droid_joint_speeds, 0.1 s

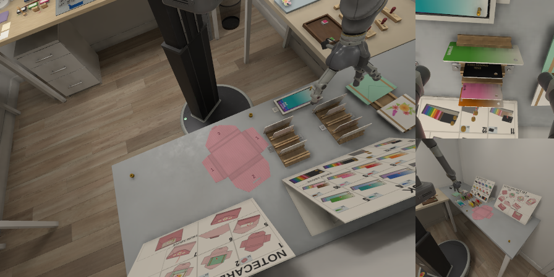R joints -21 52 -18 110 19 9 -67, 618 2 907, 24 -16 -96, 56 83 0, 143, tips 0 -84 176, 30 125 157, 0 82 178, -30 125 156. Torso joints 925. Base. Camera 562 -574 1516, -35 26 -90, 81 57 -16

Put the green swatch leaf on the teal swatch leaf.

[-0.54, 0.28, -0.29, 0.23, 0.44, -0.94, 0.52, 0.05, 0.000, 0.000, 0.000, 0.000, 0.000, 0.000, 0.000, 0.000, 0.000, 0.000, 0.000, 0.000, 0.000, 0.000, 0.000, 0.00]
